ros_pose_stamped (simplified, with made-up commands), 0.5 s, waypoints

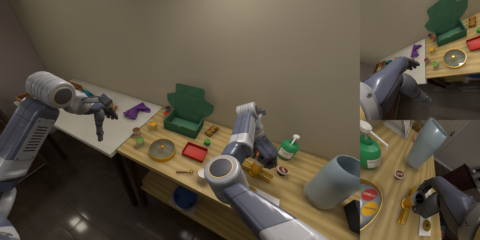R 552 -303 836, 0 0 -100, -64 -77 0, 38, tips 16 20 124, 24 73 125, 5 72 125, -10 40 59, -21 40 53. L 516 309 1016, 0 0 -100, -100 0 0, 96, tips 15 12 123, 21 -106 124, 4 -106 125, -13 -107 122, -28 -104 102. Base. Camera 117 10 1388, 78 7 -63, 9 -100 0
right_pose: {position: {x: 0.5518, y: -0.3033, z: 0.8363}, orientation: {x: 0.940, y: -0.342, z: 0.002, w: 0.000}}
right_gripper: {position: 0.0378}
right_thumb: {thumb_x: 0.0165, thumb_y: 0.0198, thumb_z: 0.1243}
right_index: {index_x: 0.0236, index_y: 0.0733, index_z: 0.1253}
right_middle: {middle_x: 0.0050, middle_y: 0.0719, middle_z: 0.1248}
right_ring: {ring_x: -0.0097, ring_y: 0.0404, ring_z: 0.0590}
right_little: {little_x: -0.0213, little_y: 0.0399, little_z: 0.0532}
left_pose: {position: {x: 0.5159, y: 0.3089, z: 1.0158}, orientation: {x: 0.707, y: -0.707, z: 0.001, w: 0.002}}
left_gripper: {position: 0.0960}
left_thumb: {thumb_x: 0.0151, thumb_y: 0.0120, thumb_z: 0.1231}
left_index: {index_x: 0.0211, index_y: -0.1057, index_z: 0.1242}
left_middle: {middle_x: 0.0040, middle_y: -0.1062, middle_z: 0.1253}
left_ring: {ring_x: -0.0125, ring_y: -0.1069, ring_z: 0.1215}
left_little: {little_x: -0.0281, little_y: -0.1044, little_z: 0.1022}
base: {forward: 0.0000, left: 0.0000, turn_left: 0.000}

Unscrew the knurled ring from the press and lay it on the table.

right_pose: {position: {x: 0.5515, y: -0.3029, z: 0.8288}, orientation: {x: 0.985, y: -0.173, z: -0.001, w: 0.001}}
right_gripper: {position: 0.0229}
right_thumb: {thumb_x: 0.0185, thumb_y: 0.0568, thumb_z: 0.1113}
right_index: {index_x: 0.0221, index_y: 0.0532, index_z: 0.1203}
right_middle: {middle_x: 0.0052, middle_y: 0.0550, middle_z: 0.1188}
right_ring: {ring_x: -0.0097, ring_y: 0.0412, ring_z: 0.0566}
right_little: {little_x: -0.0214, little_y: 0.0414, little_z: 0.0515}
left_pose: {position: {x: 0.5169, y: 0.3085, z: 1.0157}, orientation: {x: 0.707, y: -0.707, z: 0.000, w: 0.001}}
base: {forward: 0.0000, left: 0.0001, turn_left: 0.000}
